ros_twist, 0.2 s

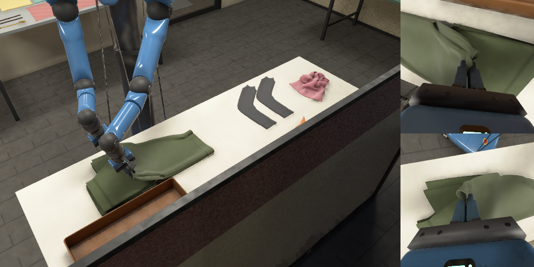R 482 -17 93, -17 20 -97, -63 73 26, 7. L 624 111 93, -17 20 -96, 63 -73 -27, 10. Base. Camera 1577 455 1246, -72 -3 -69, -4 100 0

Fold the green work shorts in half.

right_twist: {linear: {x: 0.000, y: 0.000, z: 0.000}, angular: {x: 0.00, y: 0.00, z: 0.00}}
right_gripper: {position: 0.005}
left_twist: {linear: {x: 0.000, y: 0.000, z: 0.000}, angular: {x: 0.00, y: 0.00, z: 0.00}}
left_gripper: {position: 0.005}
cmd_vel: {linear: {x: 0.023, y: -0.028}, angular: {z: 0.00}}
